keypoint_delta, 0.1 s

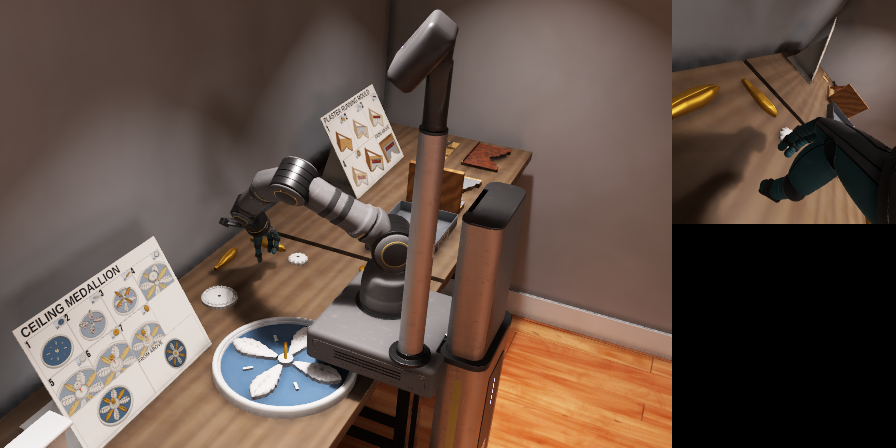R -155 1069 1759, 0 100 -1, 48 1 88, 42, tips 13 12 105, 18 66 105, 4 67 105. Base. Camera 1146, 2 48 88, 100 -4 0

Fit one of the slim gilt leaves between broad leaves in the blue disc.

R502504566499501502499500502t500500500i500500500m500500500 B500500500
